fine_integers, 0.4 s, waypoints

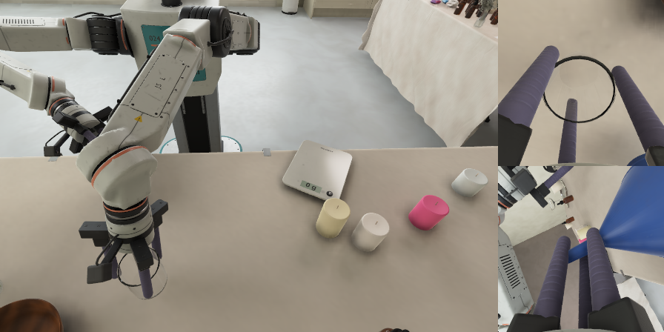R 595 -86 163, 59 73 -35, 17 -53 -83, 26. L 840 1 93, 26 -8 -96, -1 -100 8, 76. Camera 1041 182 603, -68 7 -73, 6 100 3
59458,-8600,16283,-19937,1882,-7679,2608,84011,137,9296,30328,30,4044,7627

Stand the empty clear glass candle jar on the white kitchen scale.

59464,-8634,16272,-19959,1898,-7728,1637,84022,65,10581,30314,15,4035,5981
